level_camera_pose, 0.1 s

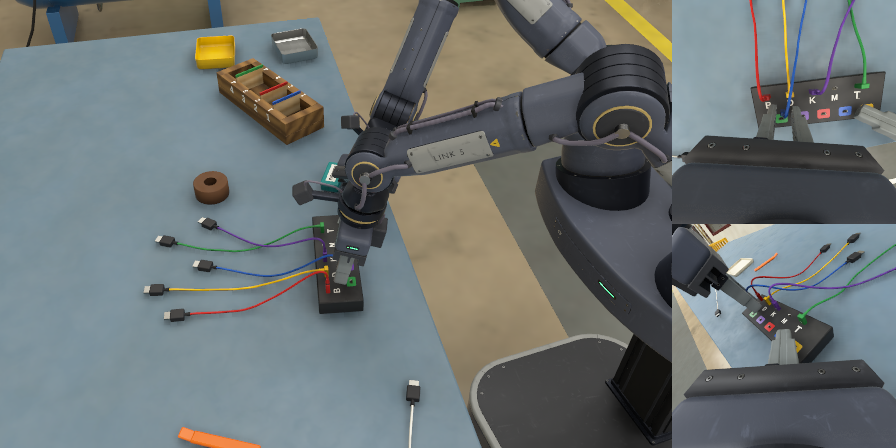R 6 793 856, -39 41 -82, -78 33 54, 0. L -1 784 735, -20 98 2, 12 0 99, 21. Camera 1686, -1 68 73, 100 1 0
R502698464461541418422533554000 L500696434480598502512500599021

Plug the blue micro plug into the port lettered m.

R502702464462545420424534555000 L500696434481598502512500599000
